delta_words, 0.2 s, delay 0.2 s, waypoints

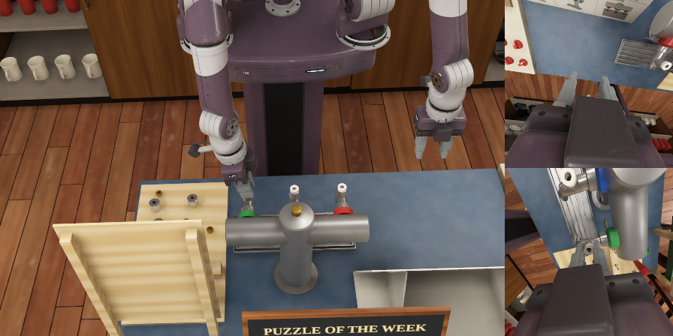R -66 1083 850, 20 98 -1, -7 1 -100, 19. L 348 1009 883, 0 100 1, -100 0 1, 44. Base. Camera 1326, -4 76 64, 100 5 0

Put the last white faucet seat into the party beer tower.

R right 1 up 1 tipaway 0 open 14 L away 1 cw 1 open 1 B501501501
